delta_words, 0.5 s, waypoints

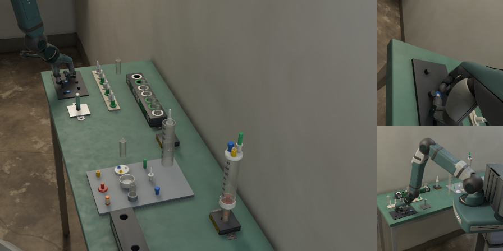R -404 975 1708, 15 98 -9, 48 0 88, 5, tips 17 31 107, 18 59 109, 6 43 74. Base. Camera 980, 3 56 83, 100 -6 0

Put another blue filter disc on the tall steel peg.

R up 8 near 2 tipaway 0 close 5t501505497i501494496m500500494 B500500500
